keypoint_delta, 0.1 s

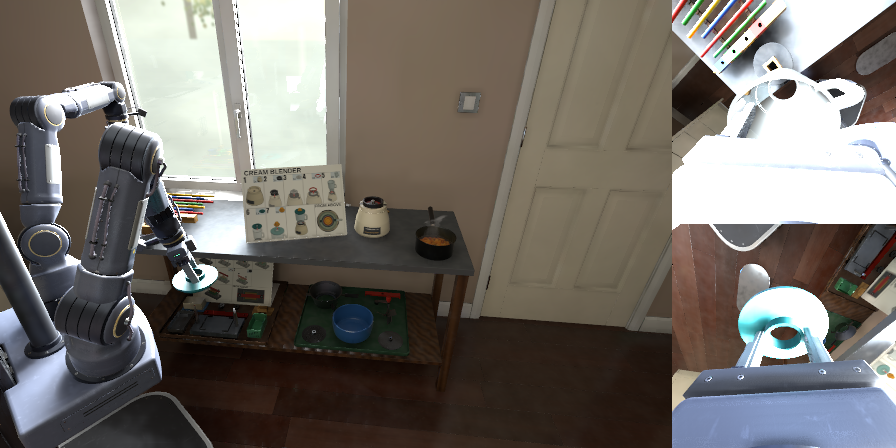R -419 661 911, 24 97 9, -34 0 94, 55. L -758 444 1326, 0 100 0, 66 0 -75, 80. Base. Camera 811, 0 48 88, 100 0 0

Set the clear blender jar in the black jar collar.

R500500500496500509503500491 L500499500503500496497500503 B495493502
